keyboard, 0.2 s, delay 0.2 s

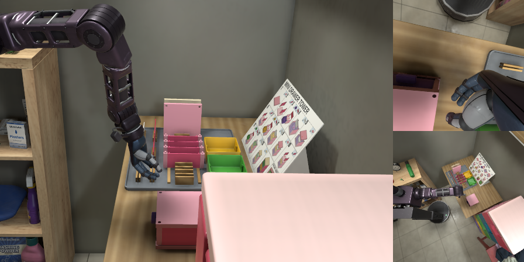R -84 621 1058, 80 49 -35, -36 85 38, 18, tips 13 24 104, 20 55 105, 5 55 105, -8 34 55, -18 33 50. Base. Camera 1525, 2 42 91, 100 -5 0

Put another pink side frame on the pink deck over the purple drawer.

> d14 r1 w51 i9 e7 j5
